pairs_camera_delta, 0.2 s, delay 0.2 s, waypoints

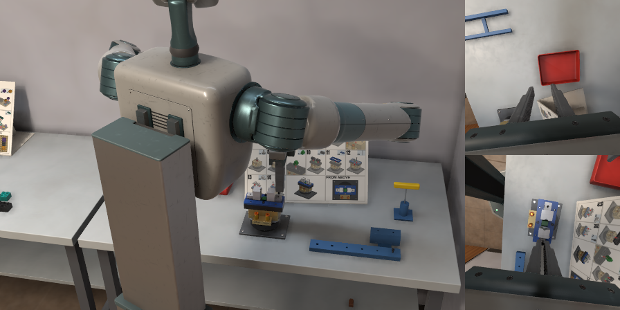R 148 99 1763, 4 85 52, 21 -52 83, 7. L -40 31 1954, 4 85 52, 23 -51 83, 42. Base. Camera 2019, -4 -85 -52

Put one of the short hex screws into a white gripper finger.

R: position x=-1 y=+12 z=+7 grip=-7 | L: position x=+0 y=+0 z=+0 rotation rx=-0.1 ry=+0.1 rz=-0.1 | base forward=-1 left=+0 turn_left=+0.0
